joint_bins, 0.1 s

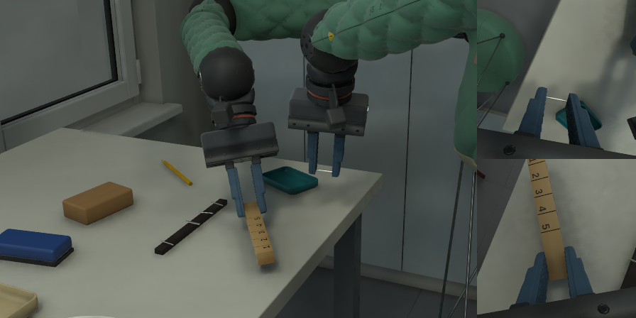R joints 88 26 -91 112 92 -59 3, 641 154 786, -4 50 -86, 99 -11 -11, 21. L joints 125 49 -124 137 105 -58 142, 518 130 828, -2 -22 -98, 90 -43 8, 25. Torso joints 447. Camera 839 1075 1218, -18 -92 -35, -98 21 -4

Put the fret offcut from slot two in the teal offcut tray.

128 128 128 127 130 128 126 1 127 113 130 125 126 128 138 48 128
